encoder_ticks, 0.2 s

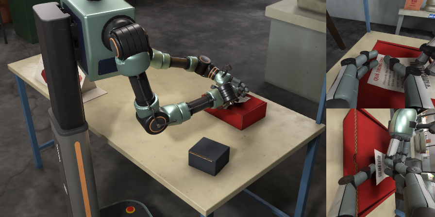R joints 8 -4 89 42 -62 -37, 591 -70 110, 55 62 -55, 60 16 78, 15, tips 0 -18 146, 12 15 147, -12 15 146. L joints 35 -9 38 67 -50 -4, 677 -45 98, 46 -81 -37, -87 -50 0, 11, tips 0 15 145, 12 -14 147, -12 -12 146. Torso joints 773. Base. Camera -365 -1380 1048, 37 77 -52, 90 -44 -3
2139,2008,3065,2522,1348,1622,15,0,-18,146,12,15,147,-12,15,146,2447,1943,2485,2814,1479,2008,11,0,15,145,12,-14,147,-12,-12,146,773,0,0,2048

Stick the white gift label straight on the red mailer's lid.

2146,2008,3063,2508,1329,1642,15,0,-17,145,12,16,147,-12,15,146,2458,1946,2453,2824,1488,1991,21,0,15,146,12,-14,147,-12,-31,150,772,0,0,2048
